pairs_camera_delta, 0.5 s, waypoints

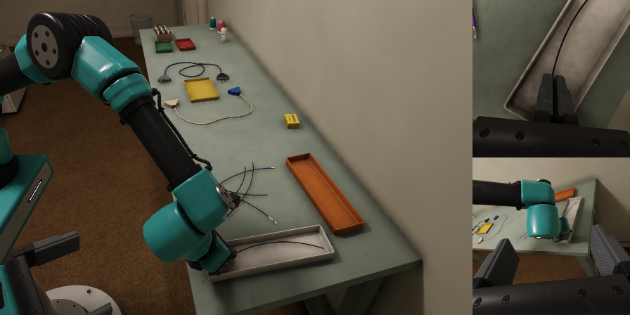R -190 151 414, 76 -25 61, 57 71 -42, 94. L -21 207 710, 45 43 78, 59 52 -62, 3. Camera 644, 1 -77 -64

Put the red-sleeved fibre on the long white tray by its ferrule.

L: position x=+0 y=+6 z=+5 rotation rx=+0.0 ry=+0.0 rz=+0.0 grip=-3
